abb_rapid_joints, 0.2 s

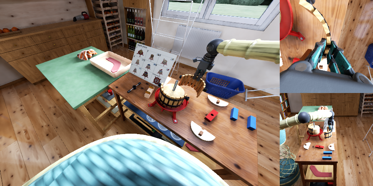R joints 115 26 59 85 -65 -73 -20, 841 -86 917, 0 1 -100, 94 -34 0, 15. Torso joints 529. Camera 120 37 1376, 59 32 -74, 47 -88 0
MoveAbsJ [115.5,25.9,58.7,85.4,-64.6,-73.5,-20.5], vmax, fine, tool0;
g_MoveTo 14.8;
Set_torso [528.9];

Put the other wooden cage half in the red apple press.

MoveAbsJ [118.5,25.9,60.7,85.9,-62.5,-77.2,-21.8], vmax, fine, tool0;
g_MoveTo 8.4;
